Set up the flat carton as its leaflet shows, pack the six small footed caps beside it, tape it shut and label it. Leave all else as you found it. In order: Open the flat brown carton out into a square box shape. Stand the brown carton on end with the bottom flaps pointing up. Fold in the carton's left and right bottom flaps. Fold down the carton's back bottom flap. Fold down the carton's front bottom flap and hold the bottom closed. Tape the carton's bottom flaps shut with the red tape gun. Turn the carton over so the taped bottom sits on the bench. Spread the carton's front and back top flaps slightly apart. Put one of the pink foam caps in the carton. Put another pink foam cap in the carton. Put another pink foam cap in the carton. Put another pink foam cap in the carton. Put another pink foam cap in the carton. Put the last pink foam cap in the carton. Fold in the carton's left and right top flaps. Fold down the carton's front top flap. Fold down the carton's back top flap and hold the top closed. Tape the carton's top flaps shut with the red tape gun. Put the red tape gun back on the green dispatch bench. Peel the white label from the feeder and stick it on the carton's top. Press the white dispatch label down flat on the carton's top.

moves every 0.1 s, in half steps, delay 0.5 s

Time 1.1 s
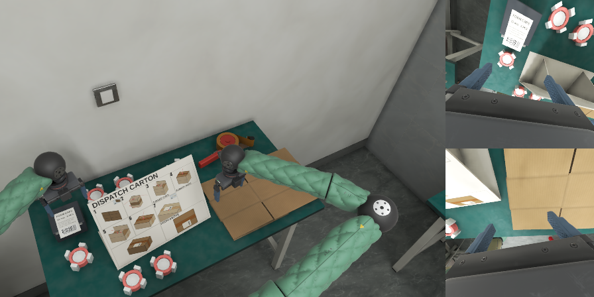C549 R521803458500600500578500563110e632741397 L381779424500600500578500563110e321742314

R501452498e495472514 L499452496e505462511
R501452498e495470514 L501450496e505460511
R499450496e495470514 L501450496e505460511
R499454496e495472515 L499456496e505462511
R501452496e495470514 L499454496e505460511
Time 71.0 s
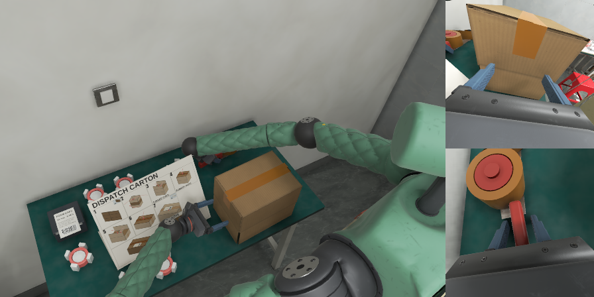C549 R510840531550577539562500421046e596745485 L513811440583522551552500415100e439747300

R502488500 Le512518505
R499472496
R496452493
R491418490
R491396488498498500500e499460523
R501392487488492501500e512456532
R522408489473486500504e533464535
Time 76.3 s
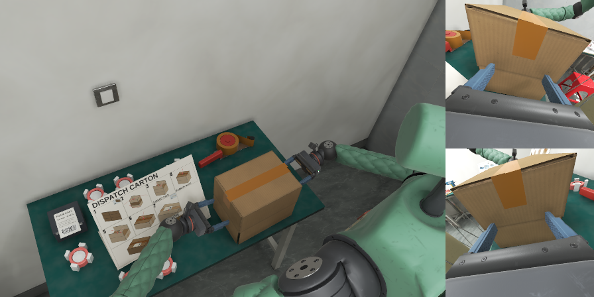C549 R584811484417522449448500585101e734768445 L514811441583523551552500415100e441750299

R492498492 L513498503e510516508
R484498483 L523496509e519528510
R481496482 L525498509
R485496487 L518498508
R488498493502502500500 L514496507
R492496492 L509496504
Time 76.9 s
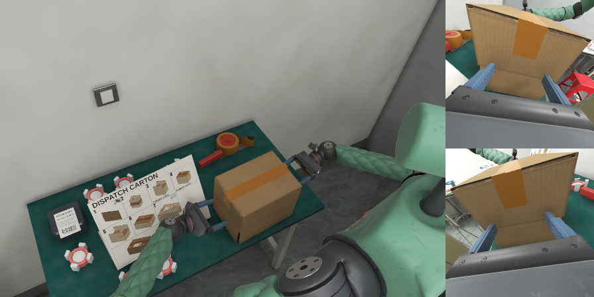C549 R584811483417522449448500585101e734768445 L513811440583523551552500415100e441749299

R493490489e492500510 L507488504
R495482489498498500500e493498514 L507480504500498498500
R496476491493498497500 L507474504495498495500
R495472489486496493500 L507472503488496493500
R496470491474496486500 L507470503474496486500
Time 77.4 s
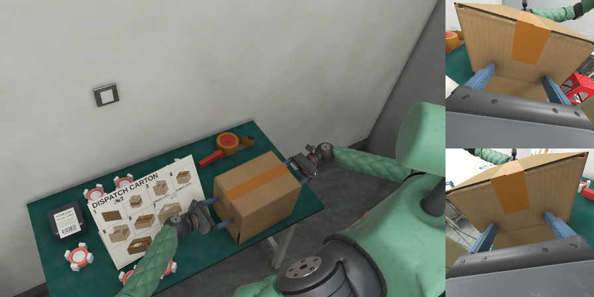C549 R580811481416523450449500586101e732769445 L518811443583523550552500414100e443753301

R496472491462498478500 L505470505463496476500
R496470491451498475500 L506468507453496468500e501504522
R496468491445500474500 L507470504448496463500e513522513
R498472490438502472500 L510474506443494458500e523536509
R498478490431502471500e484492526 L510480506440492457500e528544506
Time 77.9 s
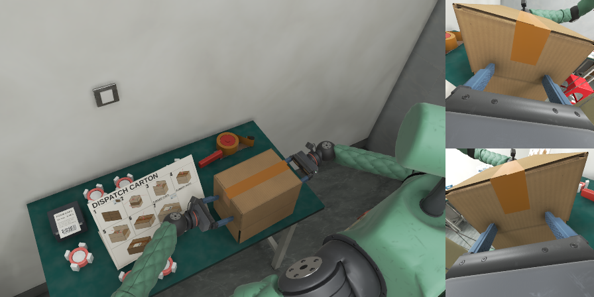C549 R580807481416522450450506586102e734767447 L518807443585522548550495414100e441751301

R498482490427506468500e485494522 L512484505436490454500e540556497
R498484490422510467500e491494514 L512486505431486451500e547562489
R498486492422514467500e496504499 L512492505428482449500e547560483
R496492493419516464500e497530470 L512498507424480450500e546556479
R497496495418518460500e500540455 L512502507421480453500e542546478
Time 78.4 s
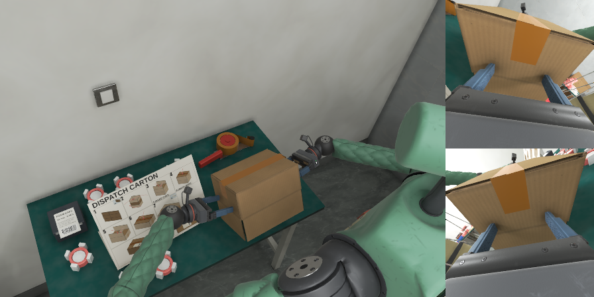C549 R581800481420517443459554574101e733761454 L518800443590516540542447427100e442752304

R499502494420520457500e504532456 L512508505420480455500e532532480
R499508496421522455500e509516469 L512512505418480458500e509508487
R499514496423520453500e510504483 L510518506417482462500
R499520496425518452500e509490502 L508524506416484465500e474474510
R497522497429516453500 L509528504418488468500e472470519
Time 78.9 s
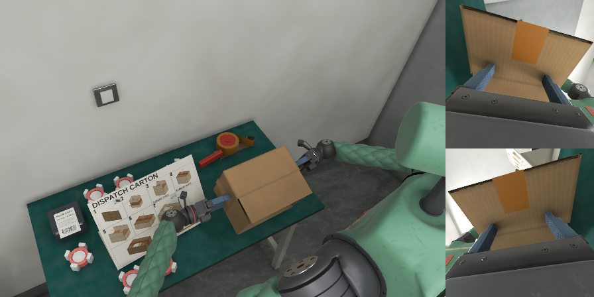C549 R581798481416503446489597522101e735759454 L519798445589500545511403478100e453766298

R497526497431512453500 L511532504421492469500e463462534
R495526497436510456500 L509532504428496472500e456454549
R495532497439508459500 L509536502432498473500e462458554
R495532495444506462500 L510534500438500474500e470464556
R494530493449504467500 L510534498445502476500e483482551
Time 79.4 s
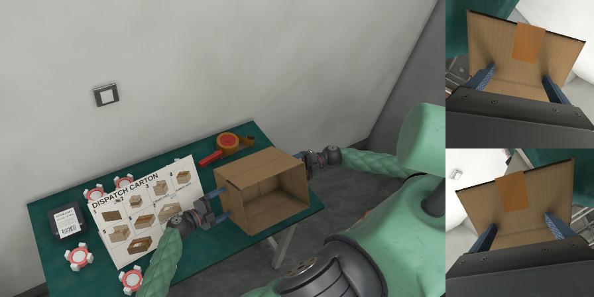C549 R583802481409508459528584453101e740760448 L520802446581505558473416546100e454766294

R494532493455504474500 L510534498452502479500e501506541
R492530494469504481500 L510532498467502483500
R492528494481504488500 L510528498481502490500
R493522496490504494500 L510524500491504496500
R493520496 L510520500
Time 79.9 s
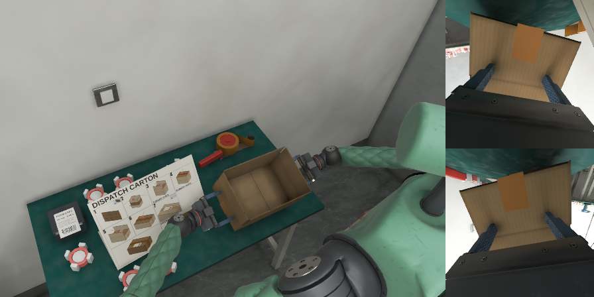C549 R584811482412521457547530417101e739749460 L520811447582519554453470583100e445756302

R493512496 L510514500500502500500
R490506494 L508508498
R491500496
hold
hold
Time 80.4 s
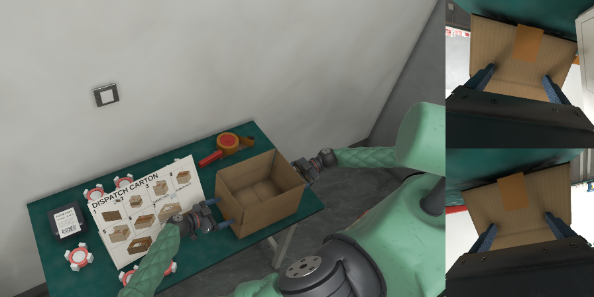C549 R584819481415523452549500413101e735750464 L520819447585523548451500587100e446758307

R507492504500502500497 L494492491
R523480511504500501500 L477480483501506504488
R538448512518488500490 L464448480510516516500
R541416507534476498476 L463416482518526531475
R535394500547466497500 L470396487524536542500e444410526
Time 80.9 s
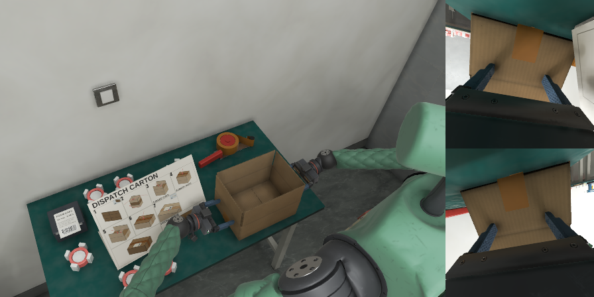C549 R584822481415523452549500413101e734751463 L520822447585523548451500587100e447759308

R526390490553460498484 L478390493528542547484e446406540
R512392481559456496500 L491392506529546551500
R497400470565454497483 L505400519531548554484
R477418456563454497500 L525418535532548556500
R460428444565452497484 L541428550534548558484
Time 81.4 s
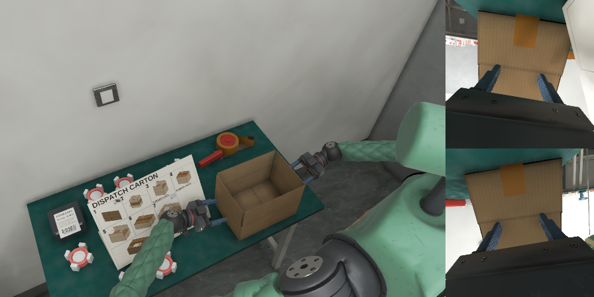C549 R591812484419530449556511418074e740741466 L514812444586529541461489591074e441750306

R441448434565454497500 L558448562532548556500e499450636
R430466428561456496488 L566464571529546553487e512456647
R418480425557458497500 L576480578528542549500e528468654
R412492422553462498487 L583494581527538545488e540476653
R404502418549464499500 L590502584525536543500e551480652
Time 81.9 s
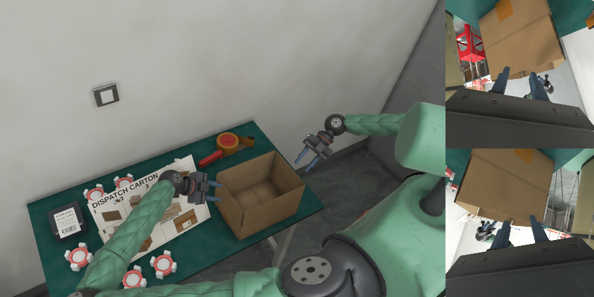C549 R592787478442561446581543461041e742721476 L513787448577561519512456589041e430729320

R413508426543470498500 L582506575521530538500e558484638
R440520446531480499500 L557520550516520525500e547498594
R473532473514492499500 L525530521509510510500
R495524489504498499500 L506524499503502503500
hold
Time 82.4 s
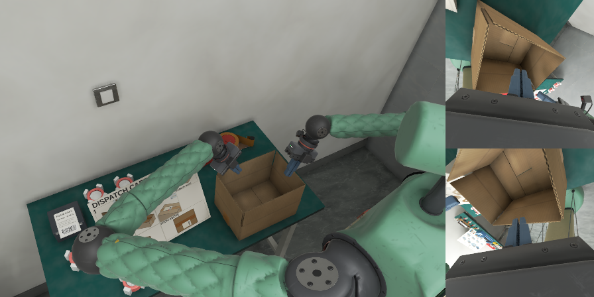C549 R573779460462587468586546521000e719734487 L532779468548587514566454560000e434718357

hold
L500498498
hold
hold
R498498499
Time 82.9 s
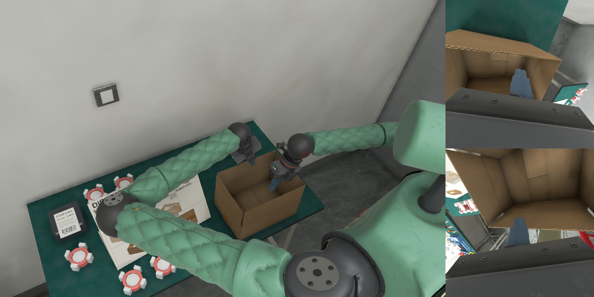C549 R560785449467593483582537543000e699747490 L544785480533593518582463543000e443717376

hold
R499498496
hold
hold
hold
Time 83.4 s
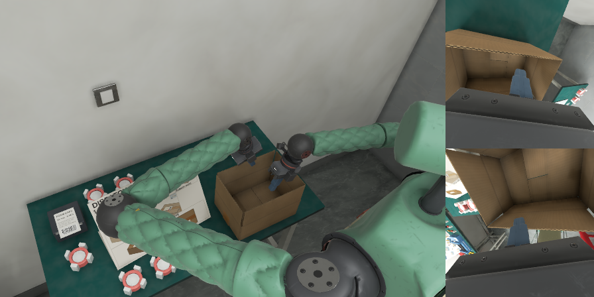C549 R560785449467593482582538543000e699747490 L544785480533593518582463544000e443717376

R503524495 L499526502
R508550490 L497550507
R511550479 L493550514
R513532470 L487532522
R518514463e507504494 L480514529
R521502458 L478500536
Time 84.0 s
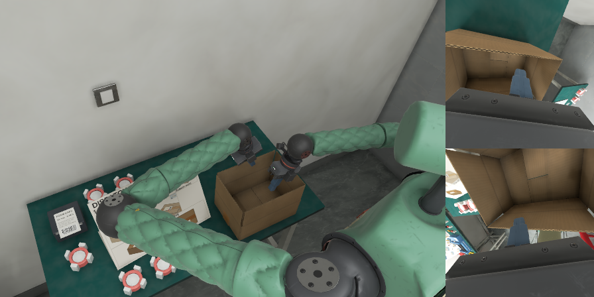C549 R560785449467593483582538543000e699747490 L544785480533593518582463544000e443717376

R520500456 L478496538e514496525
R519502460 L481500531e514498523
R511500477
R500496498 L499496496
R486488520 L510486475
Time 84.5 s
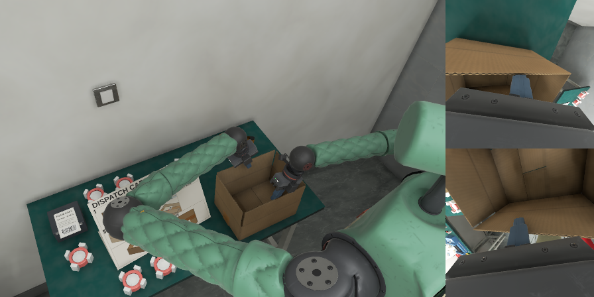C549 R564795443467593483582538543000e702750486 L541795486533593517582463544000e446722378

R479476534 L517476461
R483462525 L513460470
R491452513 L504446481500498500510
R486446528501502498500 L474440469493486504508e478460487
R472446556503504495510 L442446446488472509504
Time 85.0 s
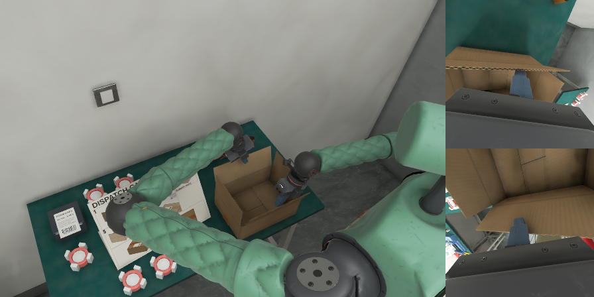C549 R566795439466593483582538543000e704751485 L539795490533593517582463544000e447721380

R458458584502508491507 L416464425488466511500
R447474599502510491509 L403490412488468509507e454478418
R441484605504512491500 L398508407488472509500e456482410
R437488607504512491500 L398514407490476509500e461486406
R434494602504510491500 L402518408491480506500e467492403
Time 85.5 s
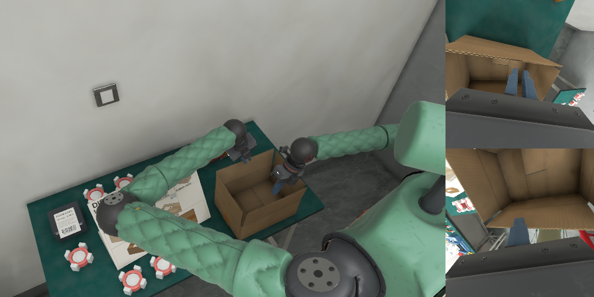C549 R562784448468593483583536542000e700747489 L537783482530594517579466550009e443716377

R429500599504510491505 L402520408491480506505e470494400
R423504590504512491500 L402522408491482506500e474490401
R416508588504512491503 L402524408493482506500e478488398
R412514580504512491500 L405526410493484506500e483488403
R406520574504512491503 L405528410493484506504
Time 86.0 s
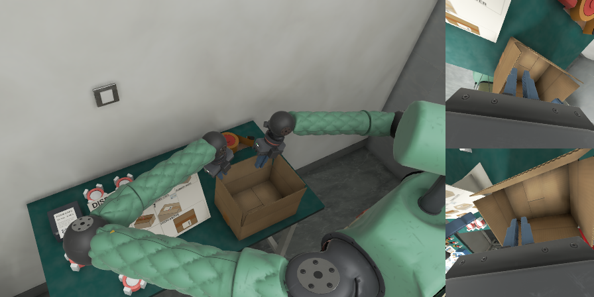C549 R547779475474596488589529535008e687743496 L512783460518597514565478572013e430708354

R405528566504512491500e377498502 L403528412493484506500
R403534558506512490503e374496497 L405530412493484506503
R401538550506512490500e368498490 L407532413493484506500
R403544540504512491504e366502481 L410534415493484506500
R402552527505512488500e362502471 L407534413493484506500
